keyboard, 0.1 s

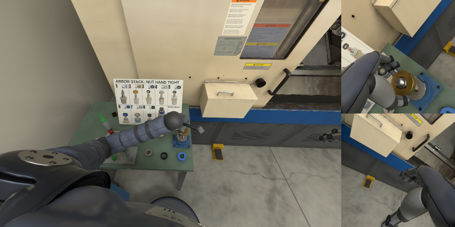R 472 355 135, 0 100 0, 21 0 98, 96, tips 15 -12 123, 21 106 124, 4 106 125, -13 107 122, -28 104 102. L 64 562 362, 0 100 0, -38 0 -92, 49, tips 15 -12 124, 24 -77 125, 6 -75 126, -10 -43 56, -22 -42 51. Base. Head 22 50. Camera 700, 0 77 64, 100 0 0

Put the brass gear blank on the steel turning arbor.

L> f9 x15
